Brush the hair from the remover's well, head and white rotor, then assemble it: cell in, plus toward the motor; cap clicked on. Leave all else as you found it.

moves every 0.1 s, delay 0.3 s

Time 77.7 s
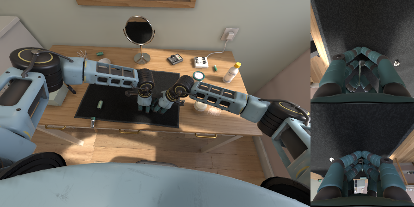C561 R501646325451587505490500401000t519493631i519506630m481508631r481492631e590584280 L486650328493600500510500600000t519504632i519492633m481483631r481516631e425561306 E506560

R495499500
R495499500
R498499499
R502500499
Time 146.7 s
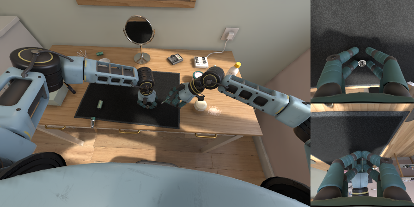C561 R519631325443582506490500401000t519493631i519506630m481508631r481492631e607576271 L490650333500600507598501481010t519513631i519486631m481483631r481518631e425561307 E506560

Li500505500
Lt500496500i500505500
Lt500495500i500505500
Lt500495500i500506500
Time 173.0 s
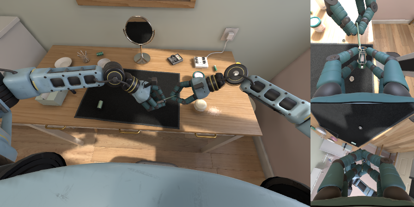C561 R521611320418556496532540414000t519493631i519506630m481508631r481492631e613576262 L505617316570571493491500400014t519515630i519485630m481483630r481516630e397563291 E506560

R495495500518482498500
R503503498487513502500
R511511496463537504500
R513513493453547505500e519500476
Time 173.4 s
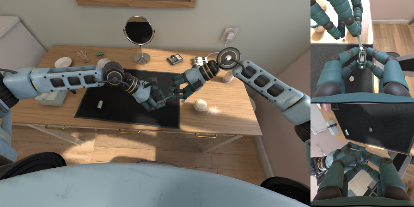C561 R517607322426566487567571478000t519493631i519506630m481508631r481492631e607577271 L505617316570571493491500400014t519515630i519485630m481483630r481516630e397563291 E506560

R512512489449549505500
R510511487449550505500
R507509484449549505500
R505507482449549505500
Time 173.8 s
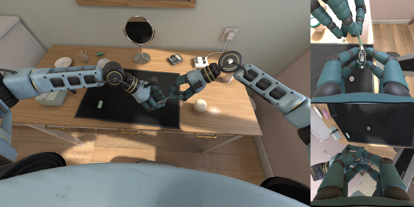C561 R519609322421561491555562445000t519493631i519506630m481508631r481492631e610577267 L505617316570571493491500400014t519515630i519485630m481483630r481516630e397563291 E506560

R502504480449549505500
R500501479449550505500
R497498480449550506500
R493495481449550506500
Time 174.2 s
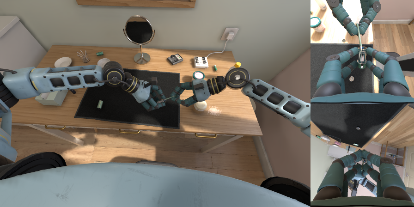C561 R522612317416554506498509400000t519493631i519506630m481508631r481492631e618573255 L505617316570571493491500400014t519515630i519485630m481483630r481516630e397563291 E506560

R490492483449549506500
R488489485449549506500
R487488489449550506500
R488488493454545505500
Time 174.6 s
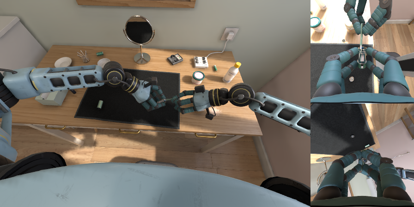C561 R521612311421558521447454429000t519493631i519506630m481508631r481492631e622567250 L505617316570571493491500400014t519515630i519485630m481483630r481516630e397563291 E506560

R495495497481519502500
R504503501513488499500
R510509505537464497500
R512511508547454496500
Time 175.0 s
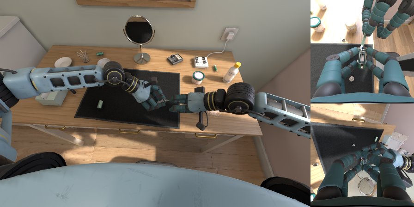C561 R517609308430566526430429491000t519493631i519506630m481508631r481492631e621567253 L505617316570571493491499400014t519515630i519485630m481483630r481516630e397563291 E506560

R511509513550451495500
R509507516552451495500 L500500499
R506504518552450495500
R503502518552450496500
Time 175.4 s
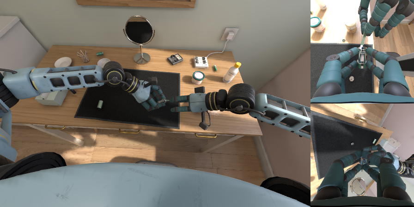C561 R520611309423560523438441448000t519493631i519506630m481508631r481492631e622567250 L505617316570572494491500400014t519515630i519485630m481483630r481516630e397563291 E506560

R500498518552450496500e485515522
R497496518552450496500
R495493517552451495500
R492491515552451495500
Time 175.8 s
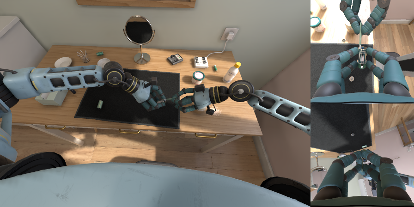C561 R522612314417555512475483405000t519493631i519506630m481508631r481492631e620571253 L505617316570571493491500400014t519515630i519485630m481483630r481516630e397563291 E506560

R490488512552451495500
R488487509552450495500
R487486505551450495500
R488487502546456495500
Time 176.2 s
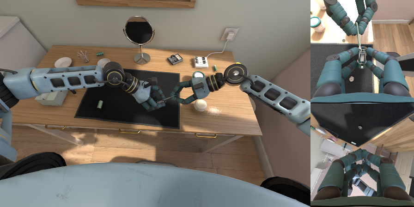C561 R521611320417556496531540414000t519493631i519506630m481508631r481492631e614576262 L505617316570571493491500400014t519515630i519485630m481483630r481516630e397563291 E506560

R495495499518483498500
R504503498487514501500
R511510496463537504500
R513512493453546505500
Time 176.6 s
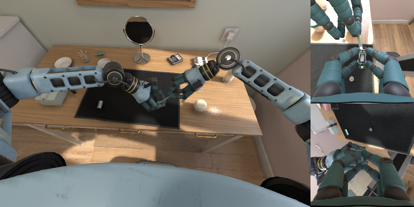C561 R517607322426566487567571478000t519493631i519506630m481508631r481492631e607576271 L505617316570571493491500400014t519515630i519485630m481483630r481516630e397563291 E506560

R512512490450549505500
R510511487449549505500e521494472
R507509484449550505500e521489472
R505507482449550505500
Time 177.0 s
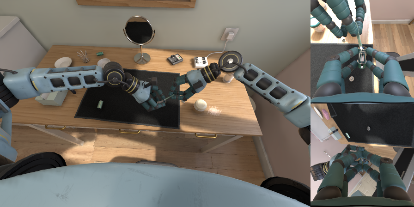C561 R519609322421561491555562444000t519493631i519506630m481508631r481492631e610577267 L505617316570571493491500400014t519515630i519485630m481483630r481516630e397563291 E506560

R502504480449550505500
R500501479449549506500
R496498480449549506500
R494495481449549506500
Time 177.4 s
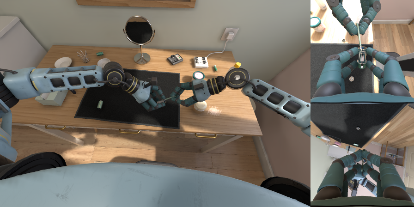C561 R522612317416555507498509400000t519493631i519506630m481508631r481492631e619572255 L505617316570571493491500400014t519515630i519485630m481483630r481516630e397563291 E506560

R491492483449550506500
R489490485449550506500
R487488489449550506500 Lt500485495i500527486m500531483r500468481
R487488492454545505500
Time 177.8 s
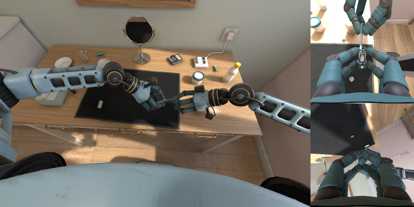C561 R521612312420557520452459422000t519493631i519506630m481508631r481492631e622568251 L505617316570571493491500400014t519515630i519485630m481483630r481516630e397563291 E506560

R495495497481519502500
R503503501513488499500
R510509505537464497500
R512510509547454496500
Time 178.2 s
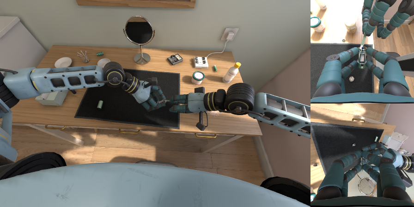C561 R517609307431567527430429498000t519493631i519506630m481508631r481492631e621567254 L505617316570571493491500400014t519516630i519485630m481483630r481516630e397563292 E506560

R512509513551451495500
R509507516552451495500
R506504518552450495500
R503502518552450495500
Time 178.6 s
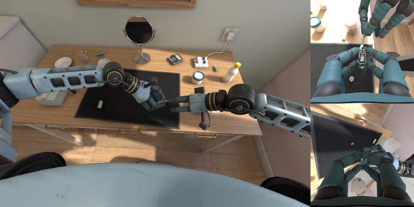C561 R519611309425561524435437457000t519493631i519506630m481508631r481492631e622567251 L505617316570571493491500400014t519515630i519485630m481483630r481516630e397563291 E506560

R500498518552450495500
R497496518552450496500
R494493517552450496500e480511530
R492491515552450495500
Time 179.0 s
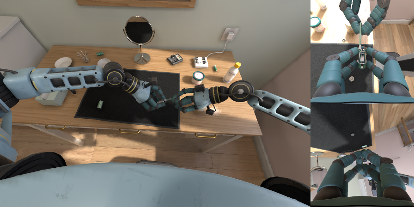C561 R522613314417555512475483405000t519493631i519506630m481508631r481492631e620571253 L505617316570571493491500400014t519515630i519485630m481483630r481516630e397563291 E506560

R490488512552451495500
R488487509552451495500
R487486505551451495500
R487486501548453495500
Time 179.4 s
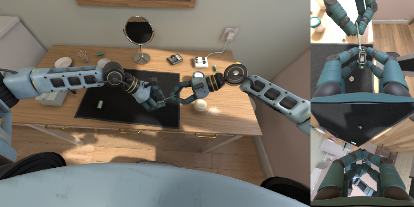C561 R520611321418557494538547420000t519493631i519506630m481508631r481492631e612575265 L505617316570571493491500400014t519515630i519485630m481483630r481516630e397563291 E506560

R491489500535467496500
R495494499519482498500
hold
hold
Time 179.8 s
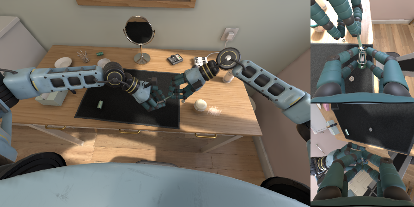C561 R517607322426566487567571479000t519493631i519506630m481508631r481492631e607575271 L505617316570571493491500400014t519516630i519485630m481483630r481516630e397563291 E506560

hold
hold
R504504499484516502500
R509509498467532503500
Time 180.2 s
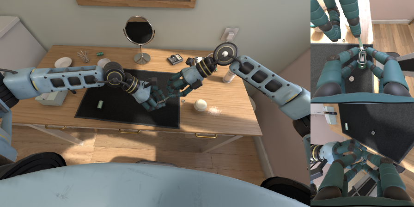C561 R516606322429569487570571502000t519493631i519506630m481508631r481492631e606575273 L505617316570571493491500400014t519515630i519485630m481483630r481516630e397563291 E506560

R513513496454545504500
R513513493450549505500
R512512490450549505500
R510511487450549505500
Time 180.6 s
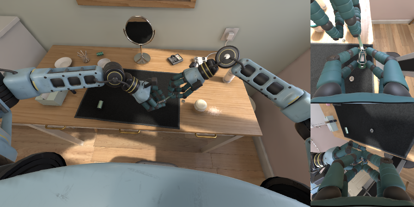C561 R518608322424564488563568462000t519493631i519506630m481508631r481492631e609576269 L505617316570571493491500400014t519515630i519485630m481483630r481516630e397563291 E506560

R507509484449549505500
R505507481449550505500
R502504480449550505500e519482476
R500501479449550506500
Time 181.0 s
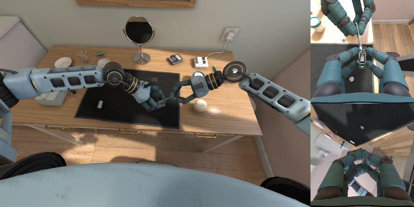C561 R521612319417555500520530407000t519493631i519506630m481508631r481492631e615575259 L505617316570571493491500400014t519515630i519485630m481483630r481516630e397563291 E506560

R496498480449549506500
R494495481449549506500
R491492483449549506500
R489489485449550506500
